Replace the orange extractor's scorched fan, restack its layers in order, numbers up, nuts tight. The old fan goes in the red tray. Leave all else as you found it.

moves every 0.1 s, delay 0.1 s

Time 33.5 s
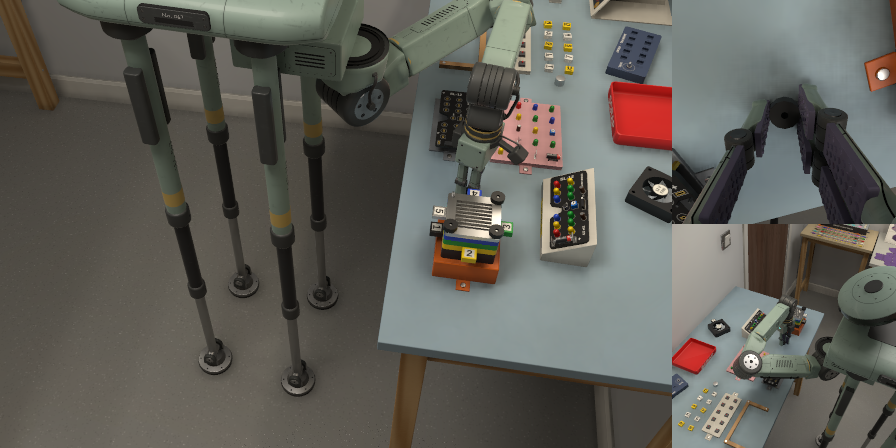C550 R565750481500600500447500415022e585703568

R500500500500500500512
hold
hold
hold
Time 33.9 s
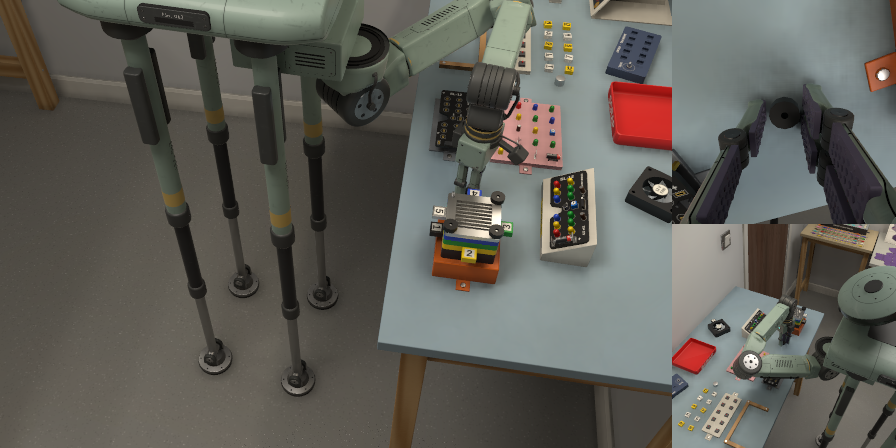C550 R565750481500600500447500415034e585703568

hold
R500498500
R500487500500504500500
R500473499500511500500
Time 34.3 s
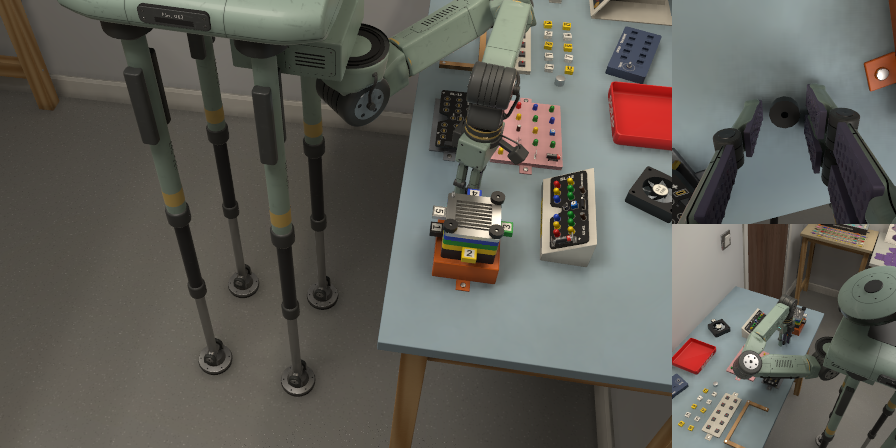C550 R565748481500600500445500416034e585702568

R498460494500528500500e499481490
R496453489500545500500e504482479
R494454484500556500500e506482473
R492462481501560500500e506482471
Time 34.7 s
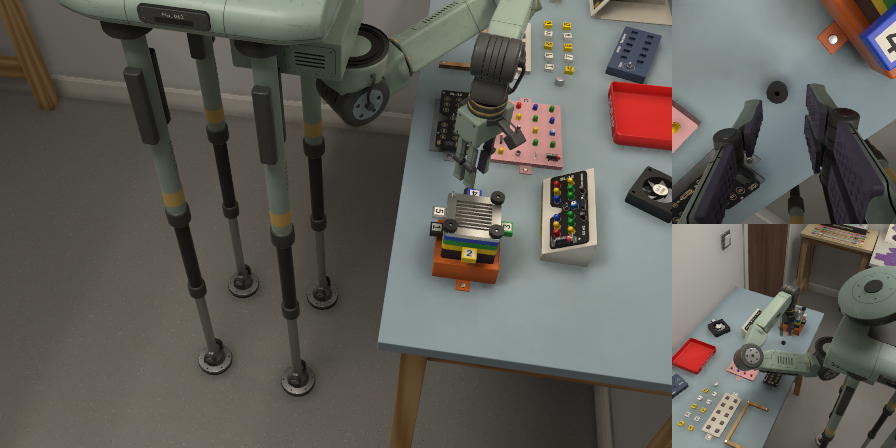C550 R563730477500600500409500459034e587695560

R491469479501561500500e508487466
R491474477500562500500e507489466
R491478476500562500500e509495463
R491481476500562500500e507495463
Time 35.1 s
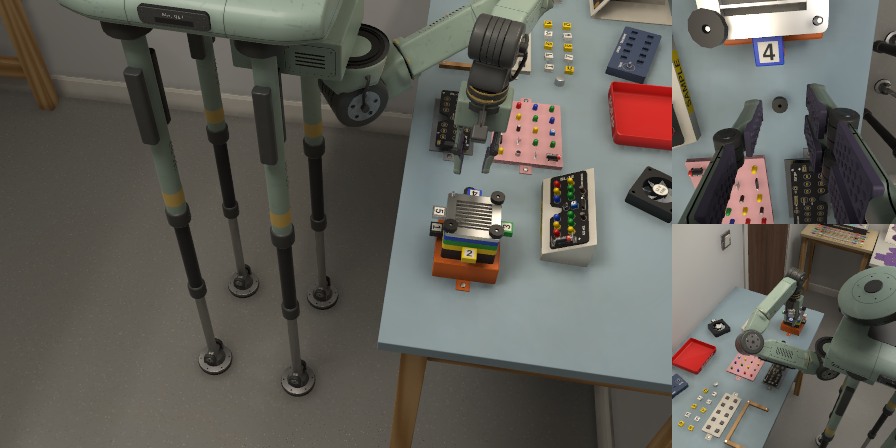C550 R560718468500600500410500545034e590691546

R490484475500562500500e503492466
R490486475500561500500e501492467
R490488475500562500500e502496466
R491490476500560500500e500495469
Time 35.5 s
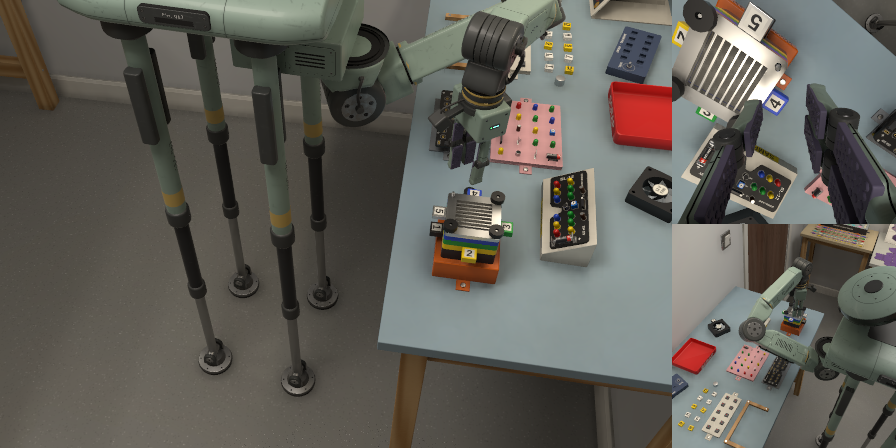C550 R555712457500600500479500598034e591688531

R491492476500561500500e499495470
R490494476500561500500e499499469
R491496477500561500500e498499472
R491497477500562500500e497498476
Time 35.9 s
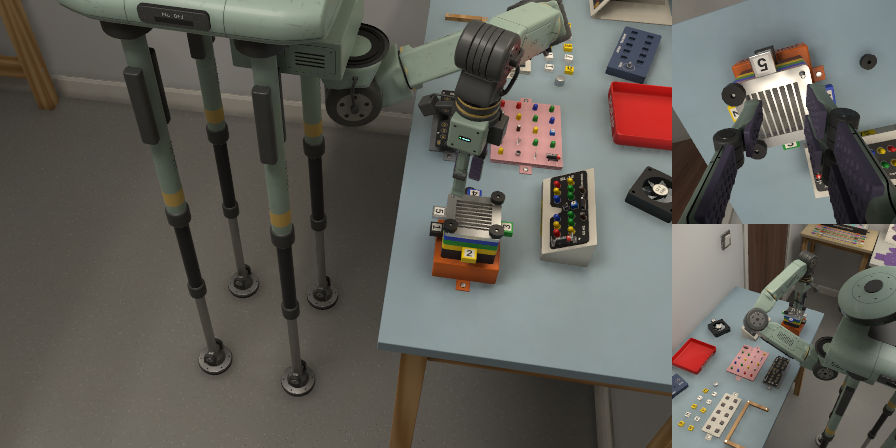C550 R552709447500600501563500578034e590687518

R491499479499561500500e497500476
R492502481499561500500e498503478
R494505485500558500500e501511477
R496510489500550500500e504519479
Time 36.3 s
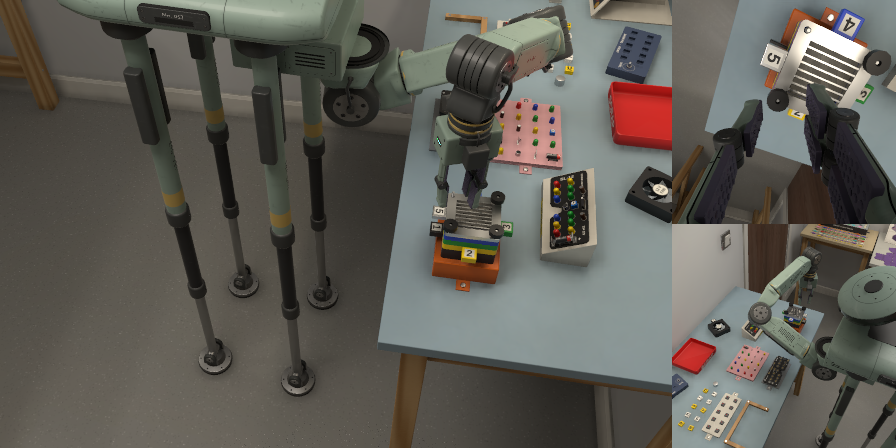C550 R548710439500600500600500503034e590688509

R498521494500532500500e506518491
R500530498500514500500e505508507
R500527500e504502512
R500519500499501500500e503504507
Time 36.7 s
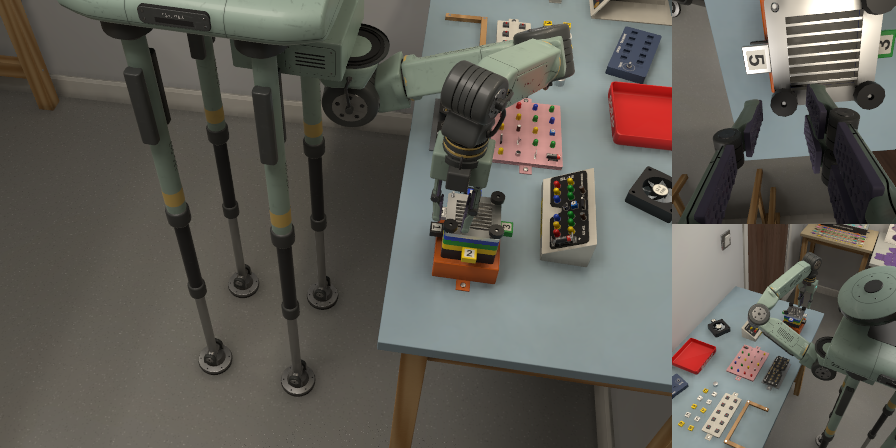C550 R548720438500600501596500474034e592693508

R500510500
hold
hold
hold
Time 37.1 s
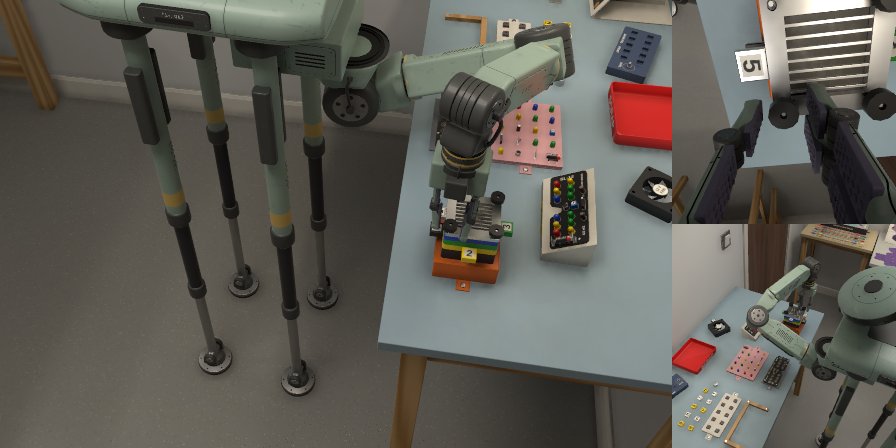C550 R548722438500600500596500473034e592694509

R500500500500509500497
R500500500501516500478
R500500500501513500500
R500500500500505500500
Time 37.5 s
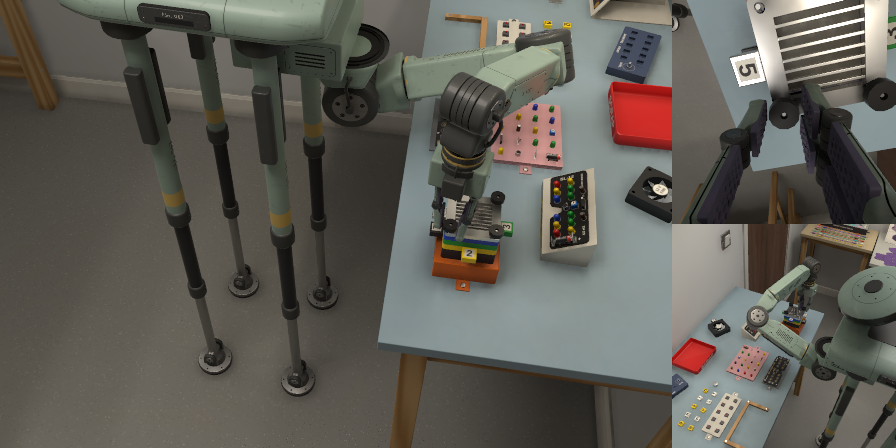C550 R548722438500600501591500459023e593696507

hold
R500500500500496500500
R500500500500475500500
R500500500500452500500
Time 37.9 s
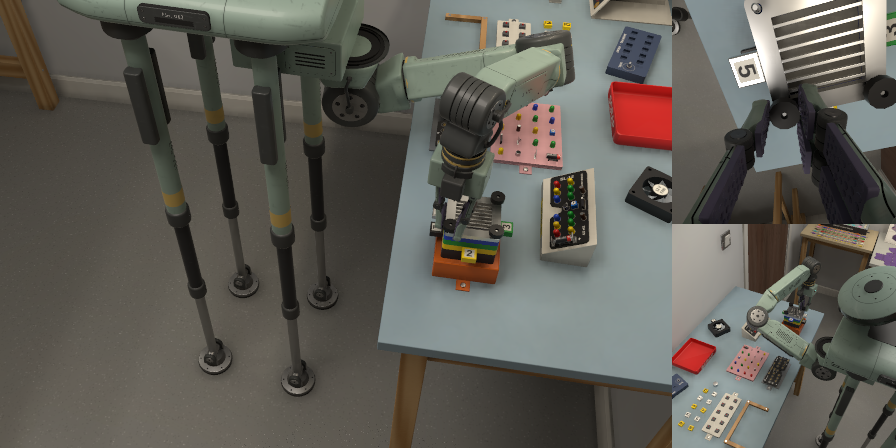C550 R548722438500600500596500471022e593695509

R500500500500440500500e490469519
R500500500500438500500
R500500500500438500500e491480511
R500500500500438499500e496492503
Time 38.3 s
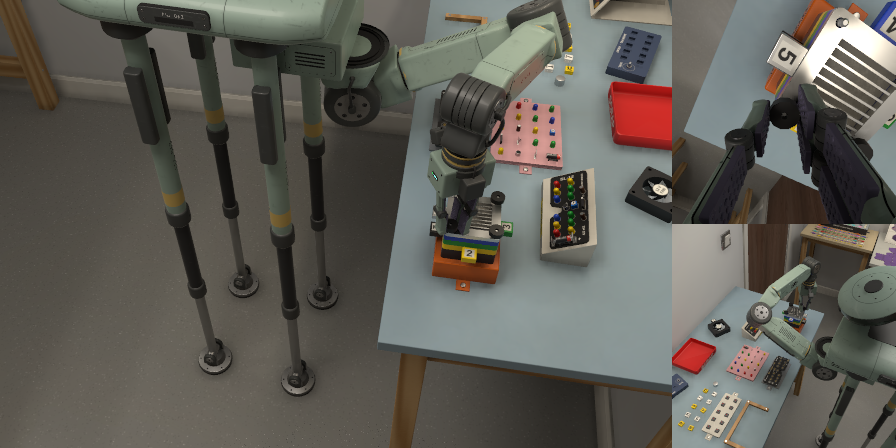C550 R548722438500600500584500555021e589684515

R500500500500438499500e500500499
R500500500500439500500e499497501
R500500500500439500500e499498501
R500500500500437500500e500501499
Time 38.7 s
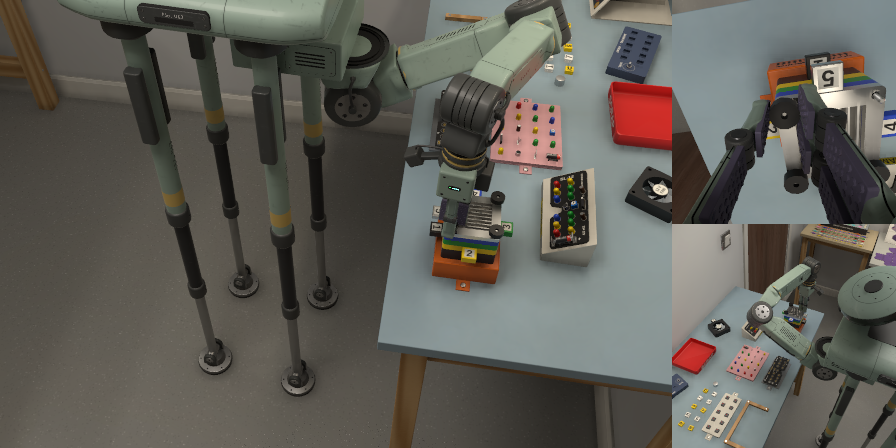C550 R548722438500600500498500600021e588683516

R500500500500438500500e500501499
R500500500500438500500e499499500
R500500500500437500500e500500500
R500500500500438500500e501501499
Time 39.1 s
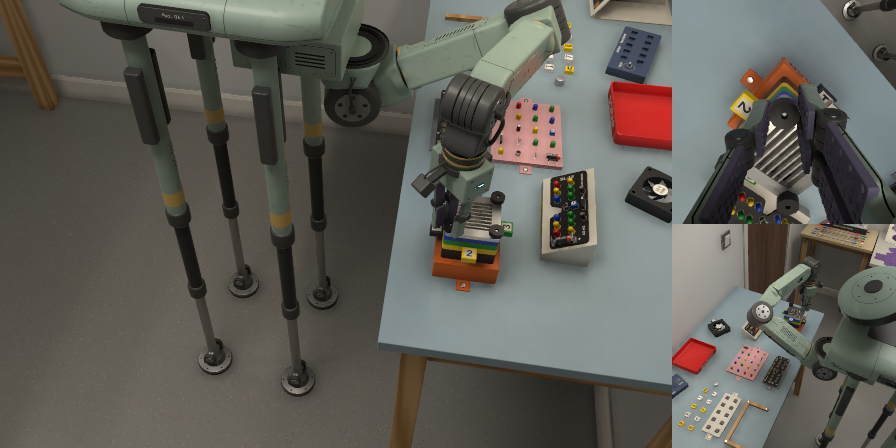C550 R548722438500600500428500569021e588683515

R500500500500438500500e501501499
R499500500500437500504e499498501
R499500500500437500500e499498501
R499500500500438500500e500501499
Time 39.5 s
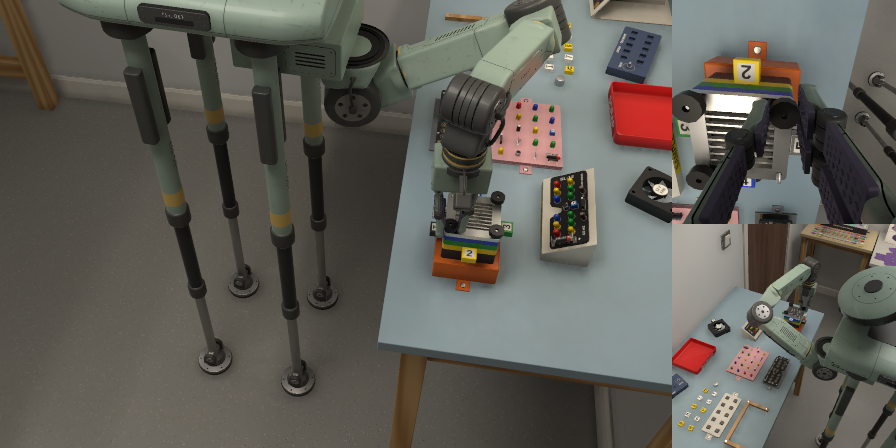C550 R548722438500600500401500487022e588683516

R499500500500438500500e501503498
R499500500500438500500e499499500
R499500500500437500500e499498500
R499500500500438500500e501501499
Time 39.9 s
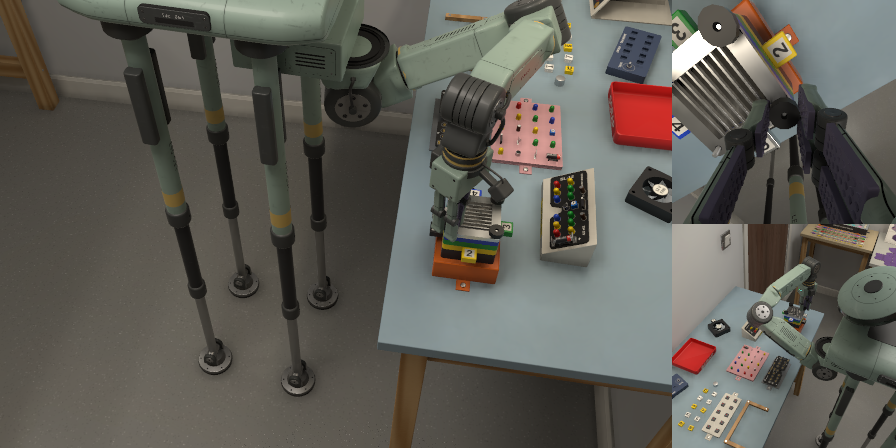C550 R548722438500600500448500415022e588683516

R499500500500437500500e500500499
R499500500500439500500e497495502
R499500499500438500500e497495501
R500500499500441500500e495490504
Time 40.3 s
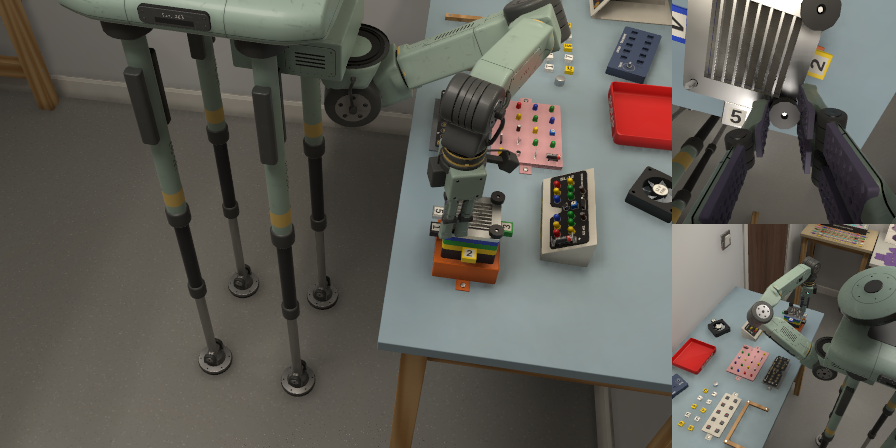C550 R548722438500600500544500410022e588682516

R500500499500463500500
R500500500500485500500
hold
R500500499500500500500
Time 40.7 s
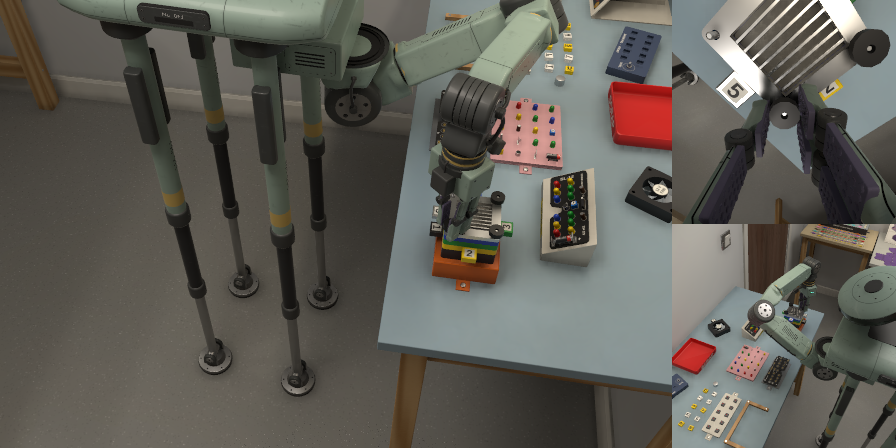C550 R548722438500600500563500423022e586679517

R500500499500504500510
R500500499500525500509
R500500500500548500500e513526486
R500500500500560500500
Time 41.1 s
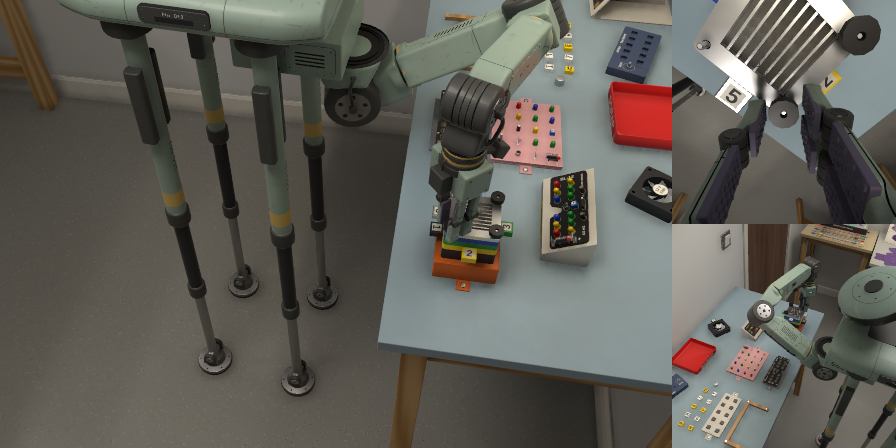C550 R548722438500600500534500406031e589684515

R500500500500563500500
R500500500500562500500e506518489
R500501500500563500500e502508495
R500500500500563499500e501504497
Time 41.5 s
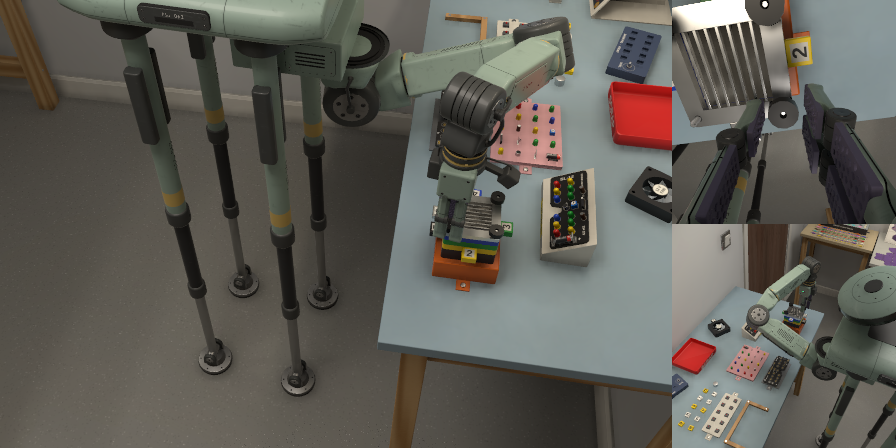C550 R548722438500600500448500414031e592692510

R500500500500563499500e500501498
R500500500500562500500e498496500
R500500501501561500500e499496502
R500500501500563500500e500501499
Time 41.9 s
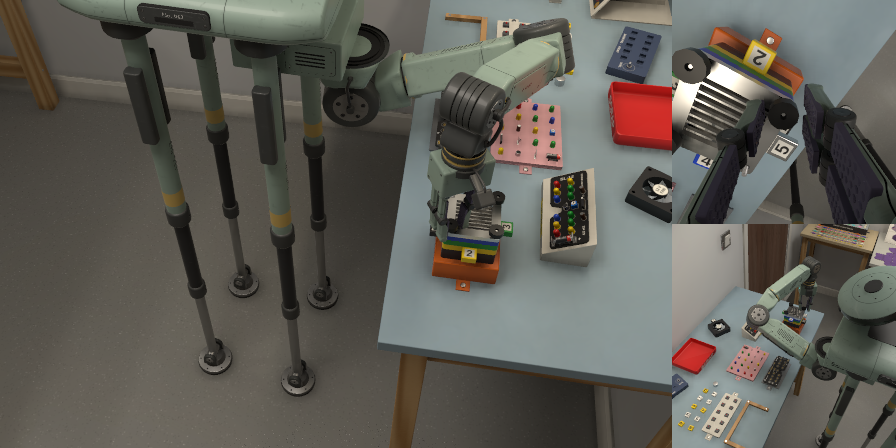C550 R548722438500600500401500488031e592692510

R500500500500562500500e500502499
R500500500500561500500e499498501
R500500500500561500500e499497501
R500500500500562500500e501502499
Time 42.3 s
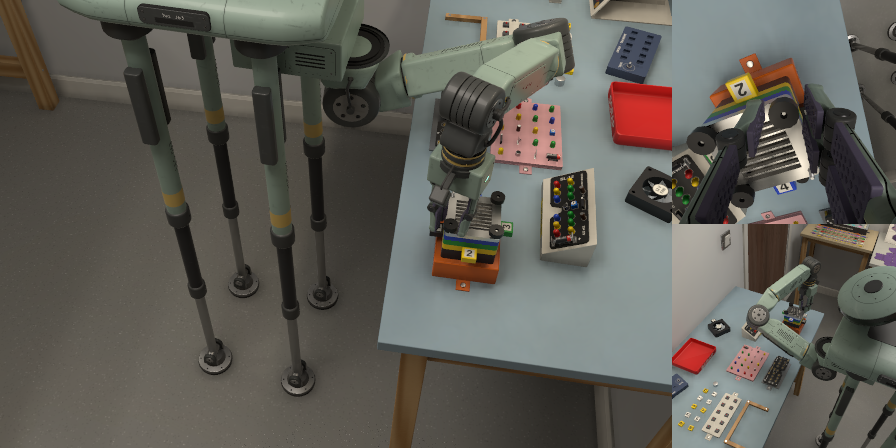C550 R548722438500600500428500570031e592692510

R500500500500563500500e501503499
R500500500500563500500e500501499
R500500500501562500500e498495501
R500500500501562500500e500499501
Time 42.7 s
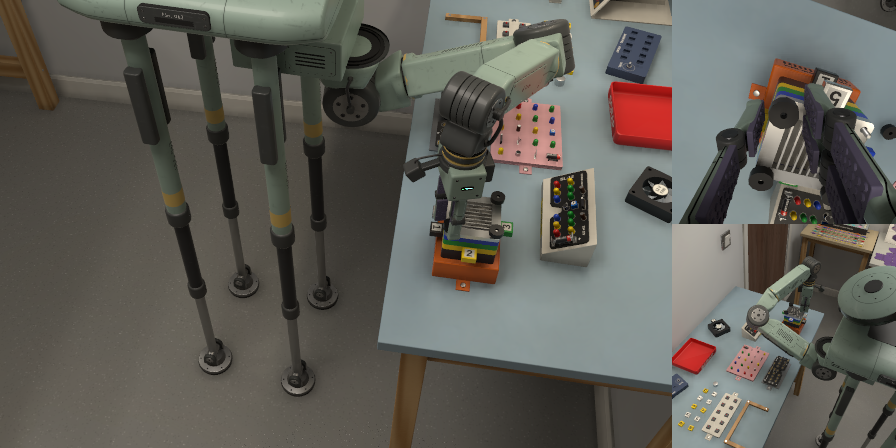C550 R548722438500600500509500600031e592692510

R500500500500563500500e500501499
R500500500500563500500e500500500
R500500500500562500500e500501499
R500500500500562500500e501503498
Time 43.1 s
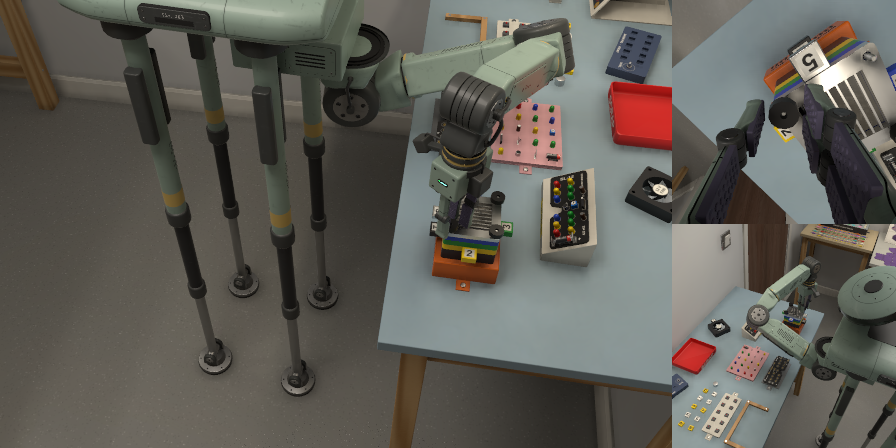C550 R548722438500600500584500554031e592693510

R500500500500554500487e499497502
R499500500500513500500e494482510
R499500500500467500500
R500500500500443500500
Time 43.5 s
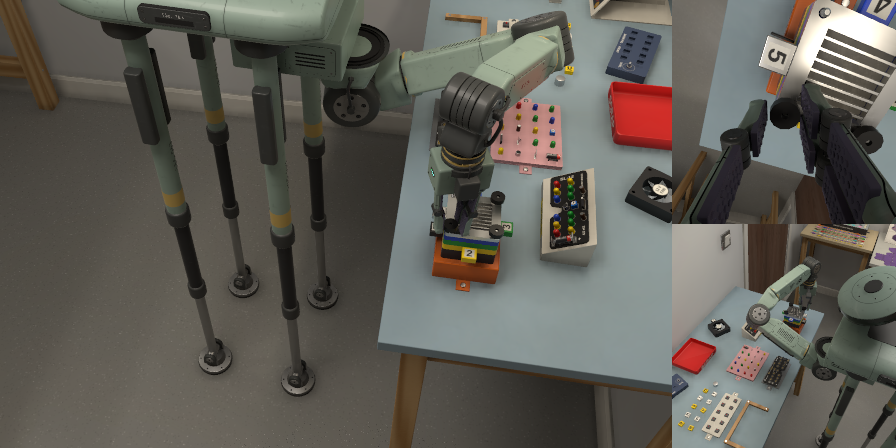C550 R548722438500600500589500545022e590687513

R500500500500438500500e492482510
R500500500500438500500e498496502
R500500500500437500493e502504498
R500500500500437500504e501502499
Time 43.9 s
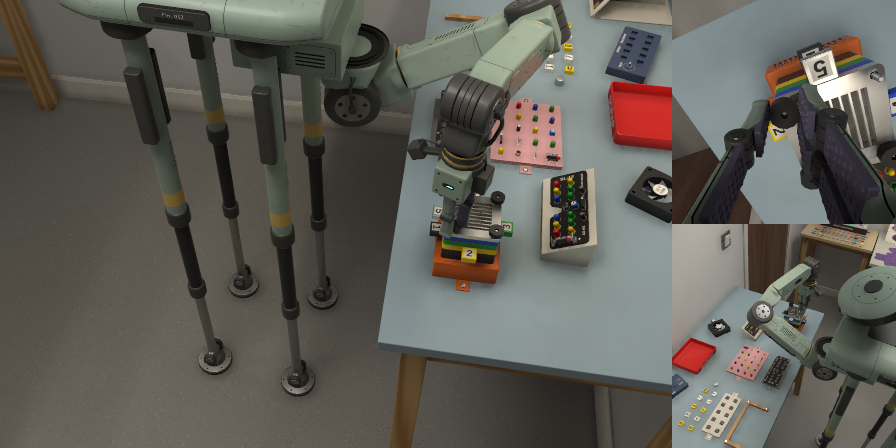C550 R548722438500600500520500598022e588683515

R500500500500437500500e500500501
R499500500500438500500e499498502
R499500500500438500500e500499501
R499500500499439500500e502503499
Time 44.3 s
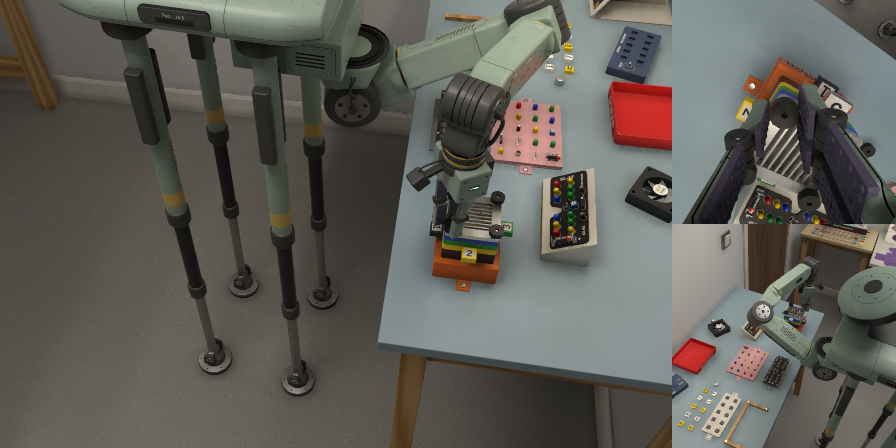C550 R548722438500600501445500584022e588683515

R499500500499438500500e500500501
R499500500500438500500e499498501
R499500500500437500500e500500500
R499500500500437500500e501502499
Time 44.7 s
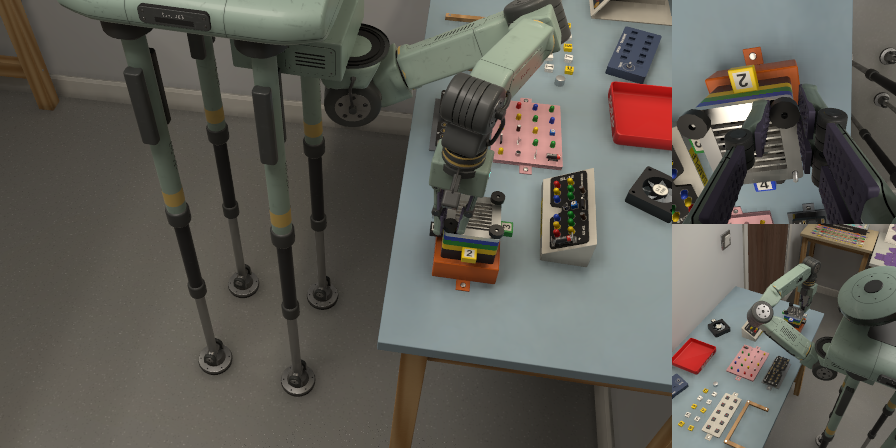C550 R548722438500600500400500508022e588683516

R499500500500439500500e501502499
R499500500500439500500e500501499
R499500500500438499500e499497501
R499500500500438499500e499497501
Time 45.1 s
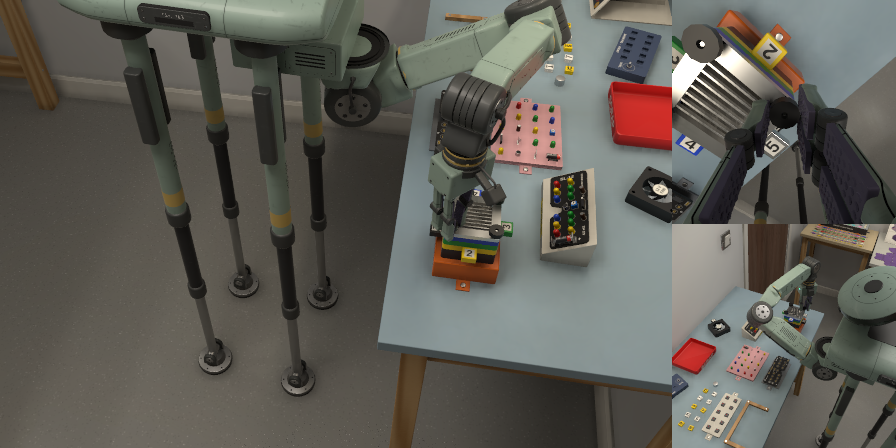C550 R548722438500600500430500428022e588683516

R500500499500438500500e500501499
R500500499500438500500e502504497
R500500499500438500500e500500500
R500500500500438500500e498495502
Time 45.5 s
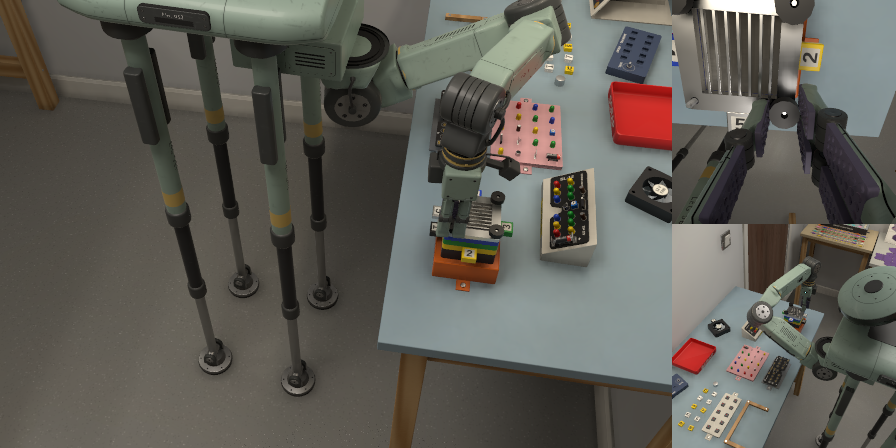C550 R548722438500600500513500401022e588683515

R500500500500442500500e493487507
R500500500500462500500
R500500500500485500500
hold
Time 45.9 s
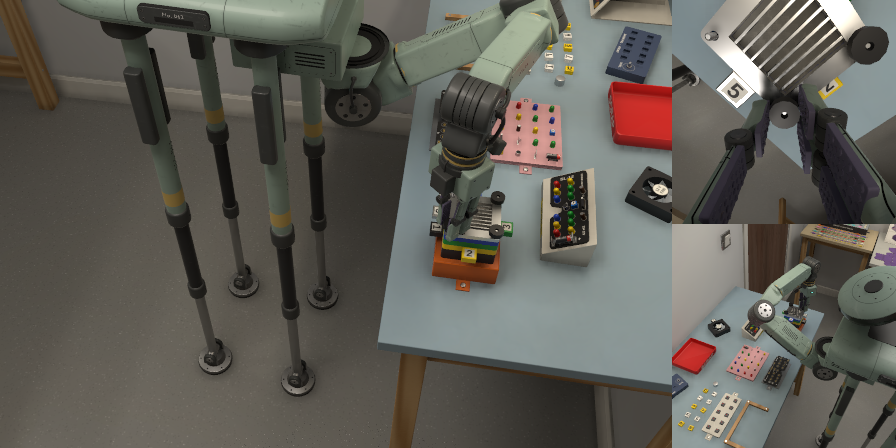C550 R548722438500600500563500423022e586679518

hold
R500500500500525500510
R500500500500550500509e513527485
R500500499500562500500
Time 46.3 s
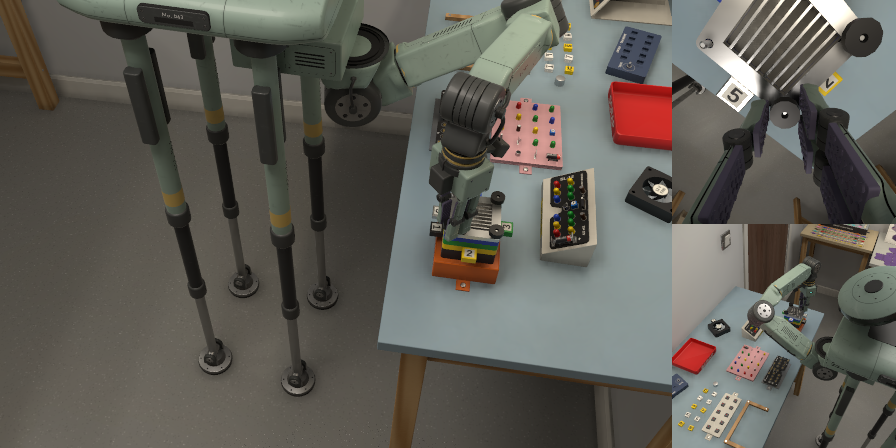C550 R548722438500600500533500406030e589684515

R500500499500561500500
R500500500500561499500e506517489
R500501501500561500500e502506496
R500500500500562500500e501504497
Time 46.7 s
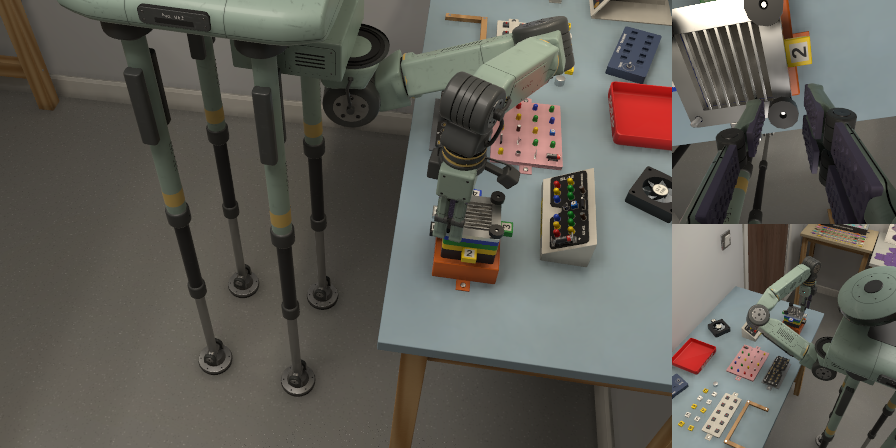C550 R548722438500600500448500414031e592692510

R500500500500563500500e501502499
R500500500500562500500e499497501
R500500500500562500500e499496502
R500500500500562500500e500501499
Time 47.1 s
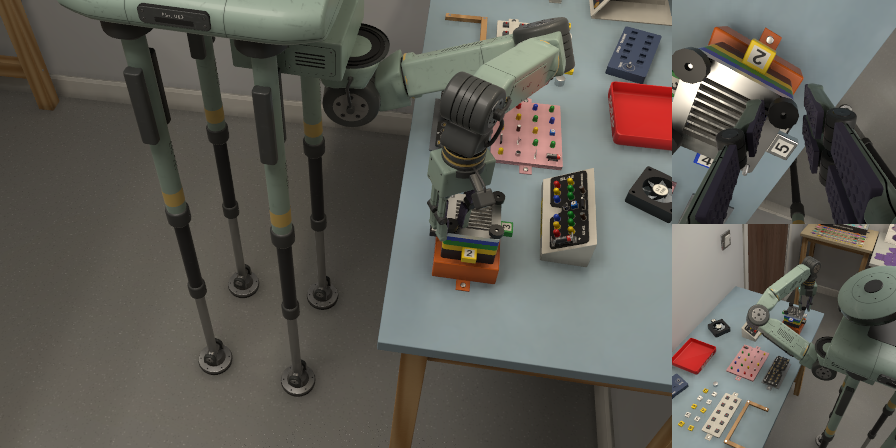C550 R548722438500600500400500498031e592692510

R500500500500563500500e501503498
R500500500500563500500e500501499
R500500500500562500500e499497502
R500500500500563500500e500500500
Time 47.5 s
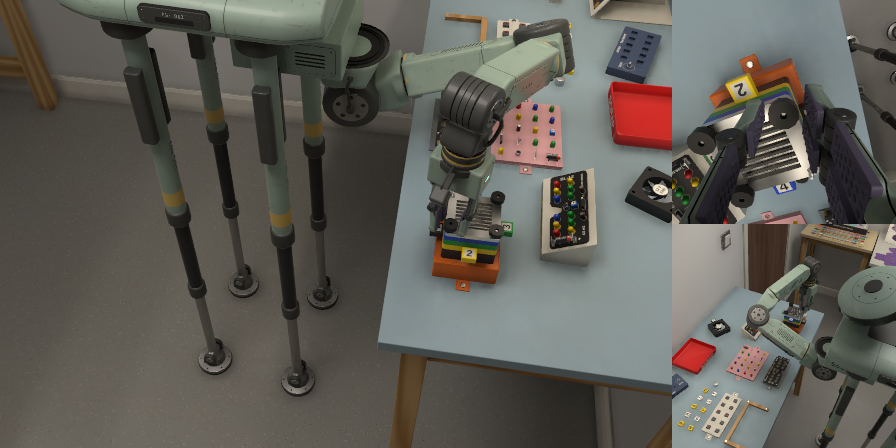C550 R548722438500600500429500570031e592692510

R500500500500561500500e500501499
R500500500500562500500e500500500
R500500500500562500500e499496502
R500500500500563500500e500500500
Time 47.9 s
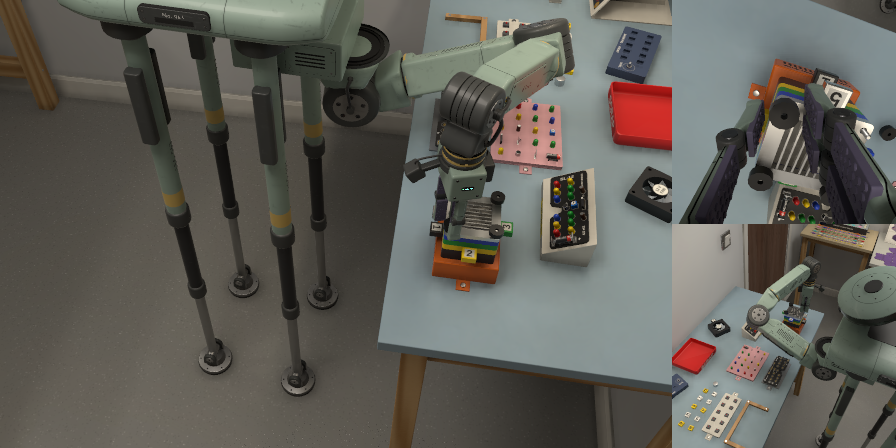C550 R548722438500600500511500599031e592692510

R500500500500561500500e500502499
R500500500500562500500e500501499
R500500500500562500500e500500499
R500500500500563500500e501503498
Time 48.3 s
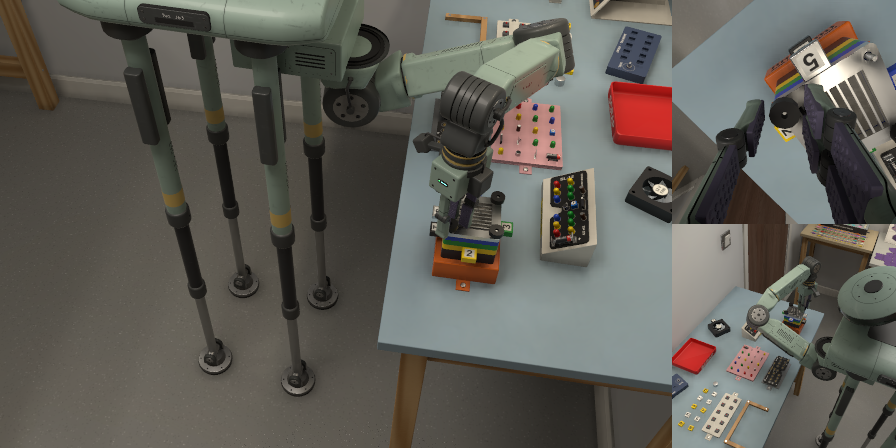C550 R548722438500600500584500555031e592693510

R500500500500555500487e499497501
R500500500500513500500e494482510
R500500501500467499500
R500500501500442500500e490476514
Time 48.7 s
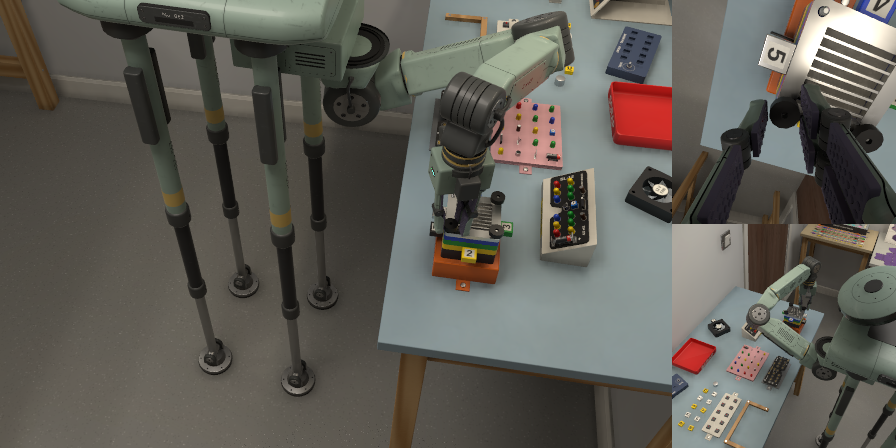C550 R548722438500600500593500536023e590687513

R500500500500439500500e493485509
R500500500500437500500e497493504
R500500500500438500493e500500500
R500500500500438500504e500500500
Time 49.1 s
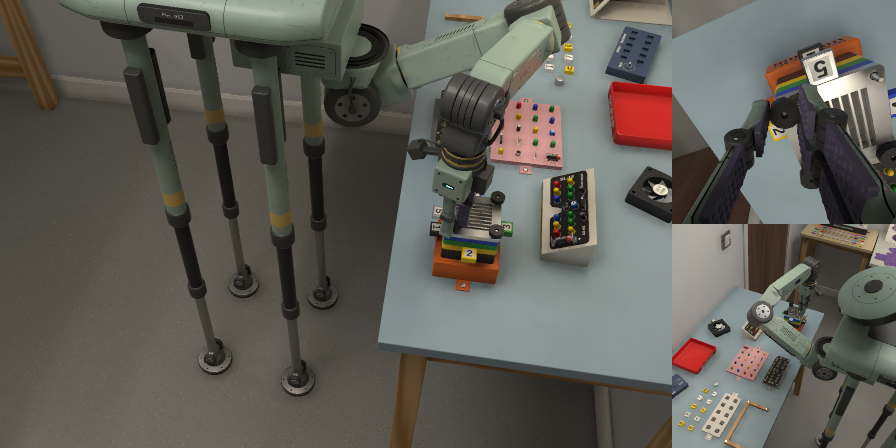C550 R548722437500600500531500595022e588683515

R500500501500438500500e500500500
R500500501500438500500e500499501
R499500500500439500500e500500501
R499500500500437500500e501502500
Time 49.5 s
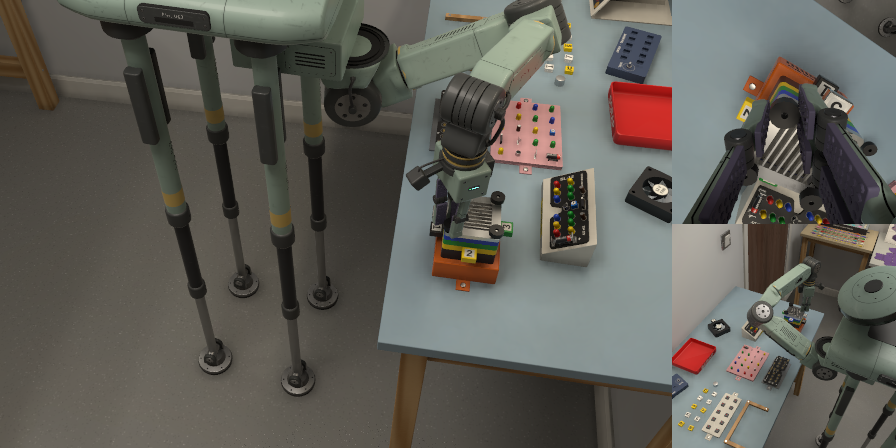C550 R548722438500600501445500583022e588683515

R499500500499439500500e502504499
R499500500499437500500e500499501
R499500500500439500500e499498501
R499500500500437500500e500500500
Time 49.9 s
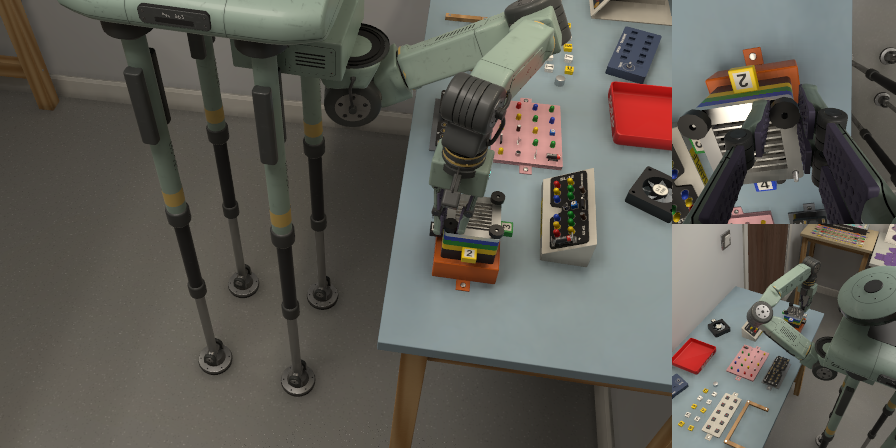C550 R548722438500600500400500510022e588683516

R499500500500438500500e500501500
R499500500500438500500e500500499
R499500500500437499500e500500499
R499500500500437499500e500499500
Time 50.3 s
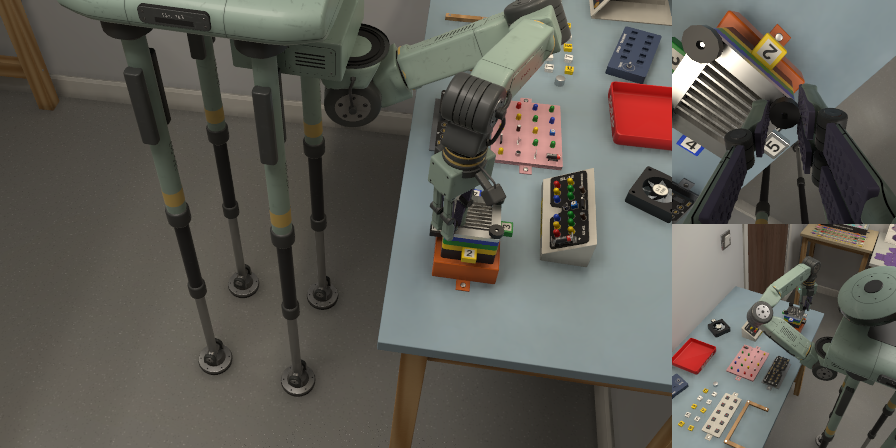C550 R548722438500600500430500429022e588683515

R499500500500437500500e500500500
R500500499500437500500e501501499
R500500499500438500500e499499500
R500500499500437500500e498496502
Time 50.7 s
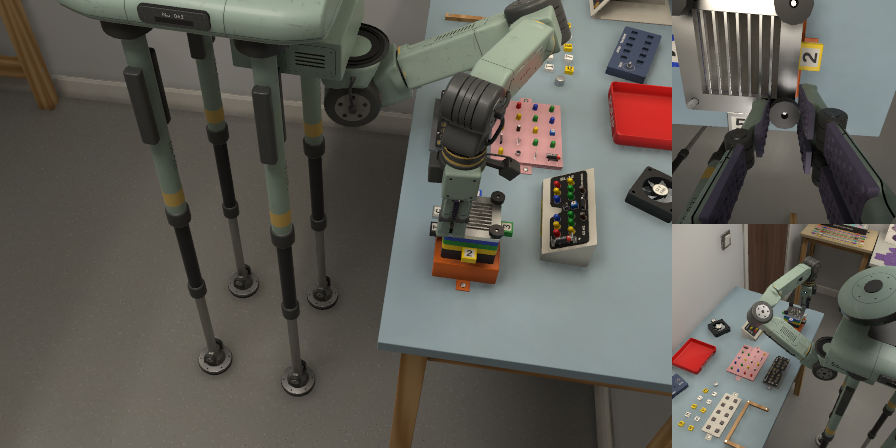C550 R548722438500600500512500401022e588683515

R500500500500442500500
R500500500500463500500e493487507
hold
hold
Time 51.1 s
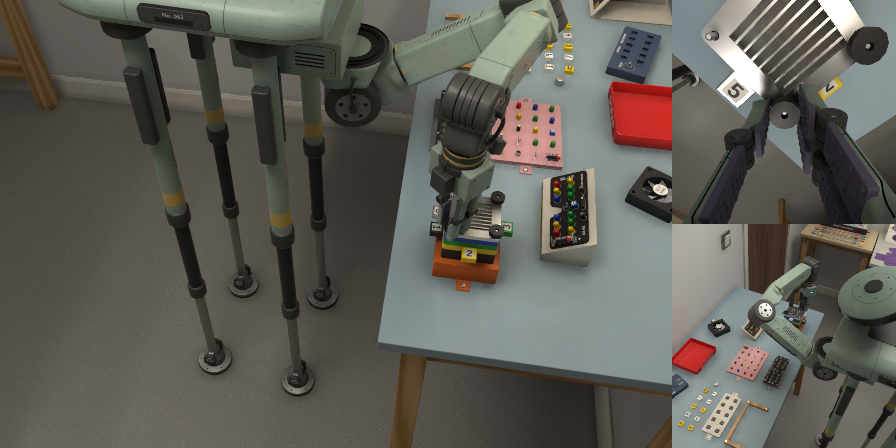C550 R548722438500600500563500423022e586679518

hold
R500500500500525500510
R500500500500550500509
R500500500500561500500e515533481
